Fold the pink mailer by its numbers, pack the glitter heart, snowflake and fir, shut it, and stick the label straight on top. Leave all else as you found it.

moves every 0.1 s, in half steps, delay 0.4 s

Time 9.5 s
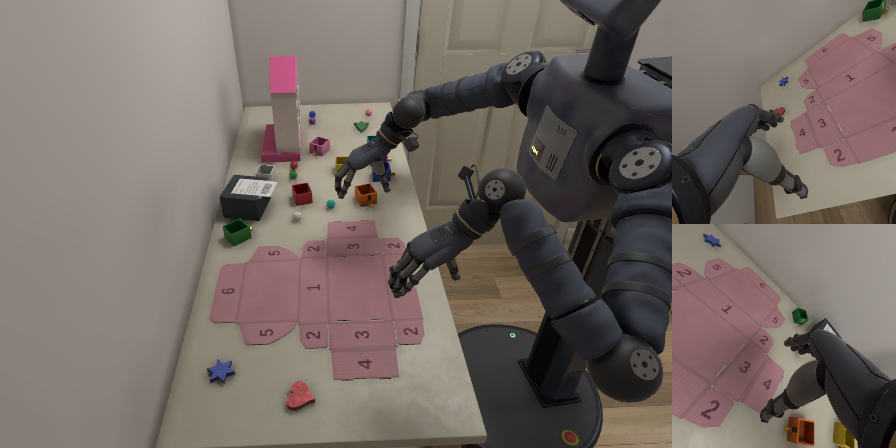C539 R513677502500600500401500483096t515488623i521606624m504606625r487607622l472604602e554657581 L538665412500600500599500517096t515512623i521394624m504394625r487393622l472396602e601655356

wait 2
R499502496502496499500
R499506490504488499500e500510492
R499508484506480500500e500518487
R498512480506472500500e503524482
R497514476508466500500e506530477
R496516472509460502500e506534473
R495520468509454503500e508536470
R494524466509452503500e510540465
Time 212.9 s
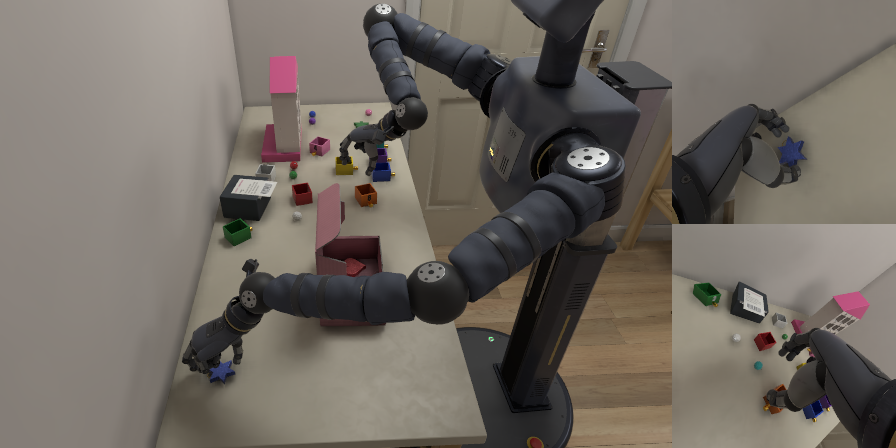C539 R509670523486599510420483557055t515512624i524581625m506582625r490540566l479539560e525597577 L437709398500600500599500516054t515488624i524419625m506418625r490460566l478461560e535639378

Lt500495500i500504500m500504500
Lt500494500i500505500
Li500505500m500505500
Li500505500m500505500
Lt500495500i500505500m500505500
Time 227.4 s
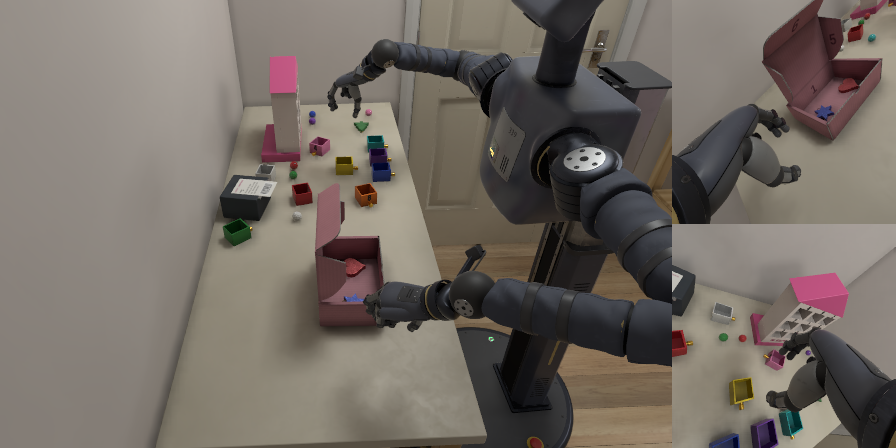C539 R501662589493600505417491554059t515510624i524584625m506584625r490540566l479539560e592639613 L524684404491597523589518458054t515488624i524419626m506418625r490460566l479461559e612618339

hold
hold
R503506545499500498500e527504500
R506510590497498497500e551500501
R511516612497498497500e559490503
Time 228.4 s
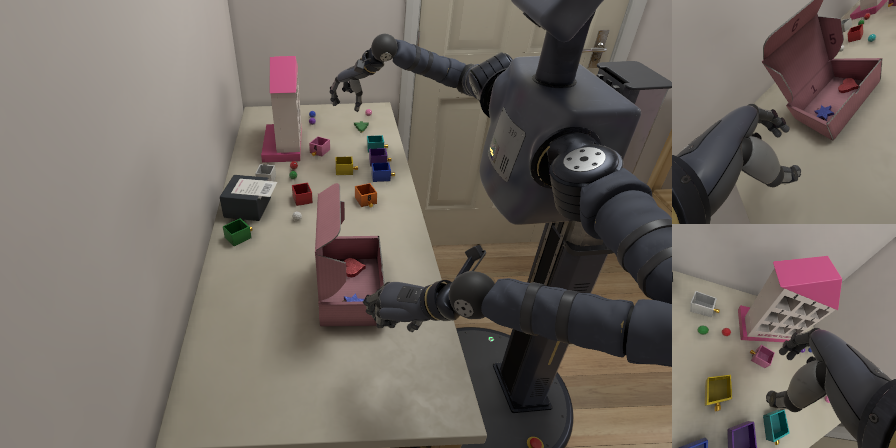C539 R503665607495600503416494553059t515510624i524584625m506584625r490540566l479539560e597649610 L524684404492597523589518458054t515488624i524419626m506418625r490460566l479461559e612618339

R526534599e513508494
R529536596499500498500e509508495
R531536589499498498500e505506496
R531538581499498498500e503506497
R532544570e505506496
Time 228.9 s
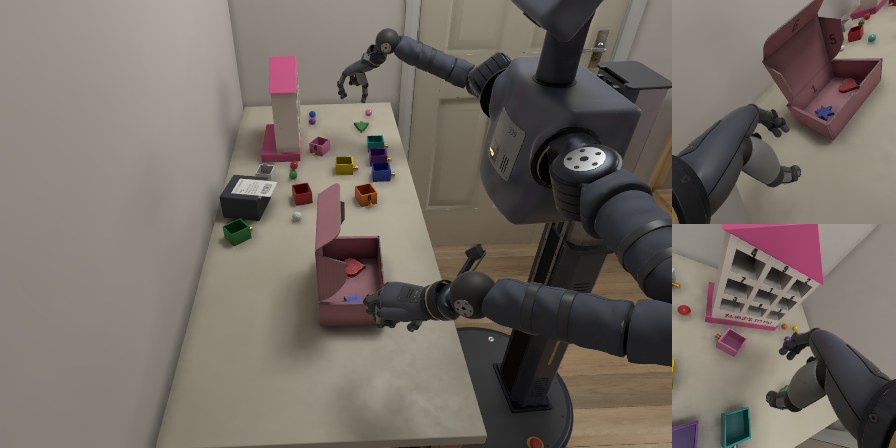C539 R509672635498600501414498552059t515510624i524584625m506584625r490540566l479539560e605650609 L524684404491597523589518458054t515488624i524419626m506418625r490460566l479461559e612618339

R529544556e507508496
R520528532e503506497
R507510510
hold
hold
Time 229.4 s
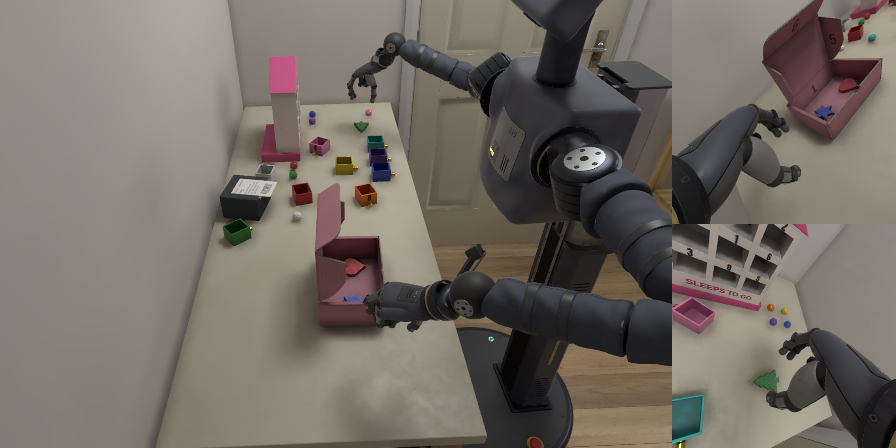C539 R517683656500600500414500551059t515510624i524584625m506584625r490540566l479539560e606652608 L524684404492597523589518458054t515488624i524419626m506418625r490460566l479461559e612618339

hold
hold
R499506502500502500500t500497500i500503500m500503500
R495516506
R491532513500504500500
R488548522500506500500
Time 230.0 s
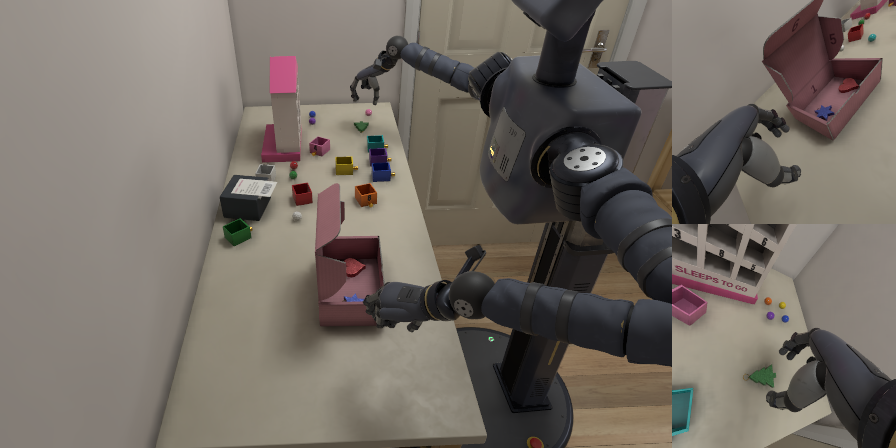C539 R519685659500600500414500551059t515510624i524584625m506584625r490540566l479539560e607653607 L524684404492597523589518458054t515488624i524419626m506418625r490460566l479461559e612618339

R487556525500506500500e479508500
R488556522500506500500e479510498
R491554517500506500500e482510497
R495554512500506500500e487510498
R498550507e490514495
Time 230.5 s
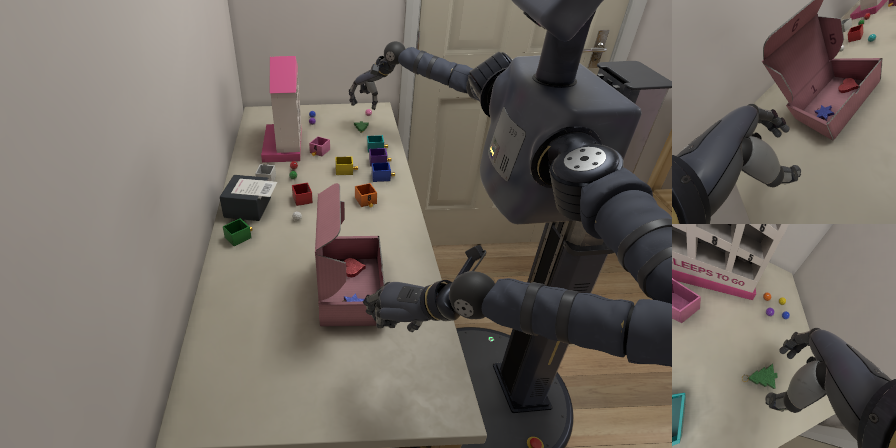C539 R518692662500600500415500553065t515507624i524587625m507587625r490540566l479539560e605652607 L524684404492597523589518458054t515488624i524419626m506418625r490460566l479461559e612618339

R499546502
R500540500
R500534500
R499518498
hold
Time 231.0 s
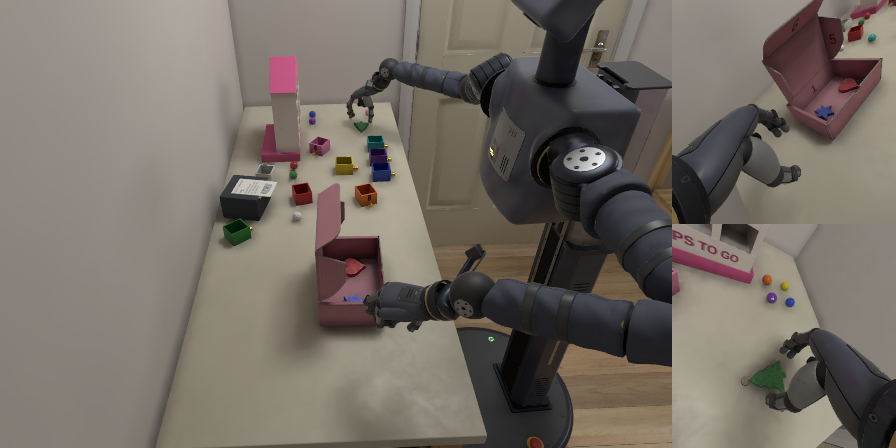C539 R516706666500600499418501557065t515507624i524587625m507587625r490540566l479539560e600655607 L524684404492597523589517458054t515488624i524419626m506418625r490460566l479461559e612618339

R502504499500502500500
Rt500504500i500496500m500496500
Rt500505500i500495500m500495500
Ri500495500
Rt500505500i500495500m500495500
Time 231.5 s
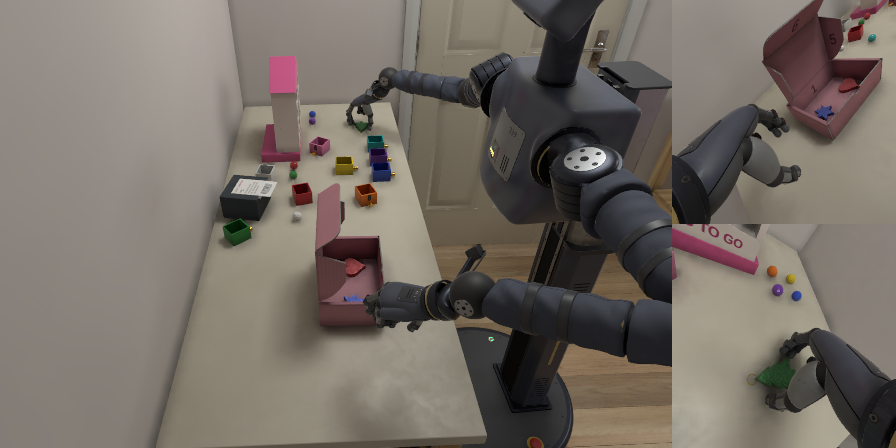C539 R515713666500600500418500557065t515507624i524587625m506587625r490540566l479539560e599657606 L524684404492597523589518458054t515488624i524419626m506418625r490460566l479461559e612618339

Rt500505500i500495500m500495500
Ri500495500m500495500
Rt500505500i500495500m500495500
Ri500495500m500495500
Rt500505500i500495500m500495500
